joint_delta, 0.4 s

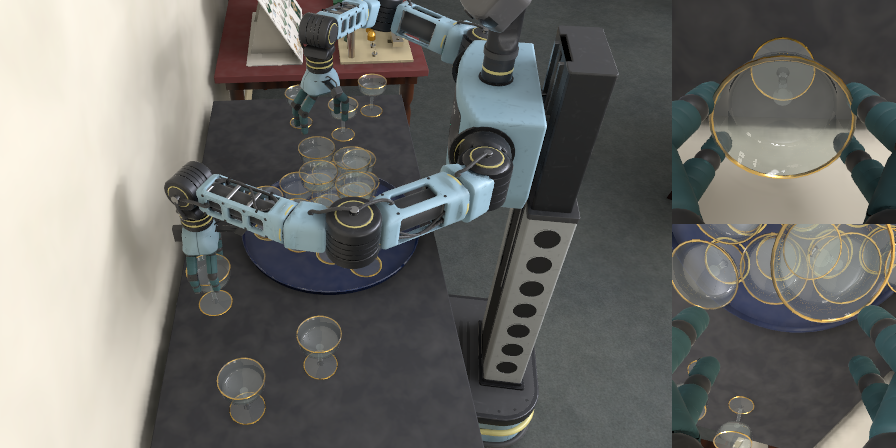R joints 98 32 -80 104 100 -102 36, 428 -78 265, 0 0 -100, 79 62 1, 90, tips 19 -53 131, 19 53 132, -19 53 132, -19 -53 132. L joints 90 45 -87 63 88 -92 -60, 587 349 171, 1 1 -100, -22 97 0, 70, tips 19 42 131, 19 -44 131, -19 -44 132, -19 42 131. Torso joints 608. Base. Camera 197 1126 1080, 12 -72 -69, -99 -15 -1

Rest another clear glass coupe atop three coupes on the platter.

R469734487604481516459501t500499500i500500500m500500500r500499500 L539437521612527441673485t500489500i500518499m500517499r500483499 B500500500
